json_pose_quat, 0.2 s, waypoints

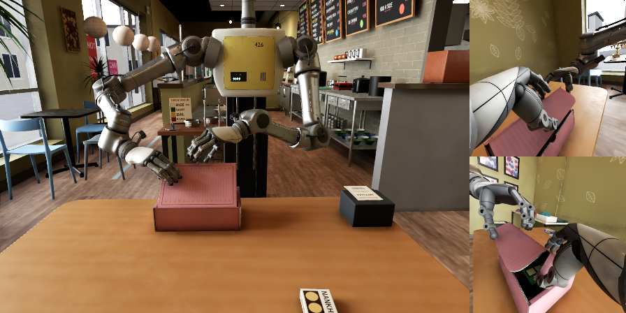R 561 -273 877, 0 62 -78, 75 52 42, 66, tips 12 10 134, 24 92 136, 7 92 135, -11 93 131. L 504 -188 930, 0 -62 -78, -74 53 -42, 63, tips 12 -11 134, 24 -90 135, 7 -91 135, -12 -91 131. Base. Camera 1420 -93 1193, -96 2 -28, 2 100 0
{"right": {"position": [0.561, -0.273, 0.877], "rotation": [0.134, -0.386, -0.861, -0.301], "gripper": 0.066, "thumb": [0.012, 0.010, 0.134], "index": [0.024, 0.092, 0.136], "middle": [0.007, 0.092, 0.135], "ring": [-0.011, 0.093, 0.131]}, "left": {"position": [0.504, -0.188, 0.930], "rotation": [0.134, 0.379, -0.864, 0.302], "gripper": 0.063, "thumb": [0.012, -0.011, 0.134], "index": [0.024, -0.090, 0.135], "middle": [0.007, -0.091, 0.135], "ring": [-0.012, -0.091, 0.131]}, "base": [0.000, 0.000, 0.000]}

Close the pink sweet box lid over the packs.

{"right": {"position": [0.568, -0.286, 0.883], "rotation": [0.134, -0.387, -0.861, -0.301]}, "left": {"position": [0.508, -0.190, 0.922], "gripper": 0.062}}
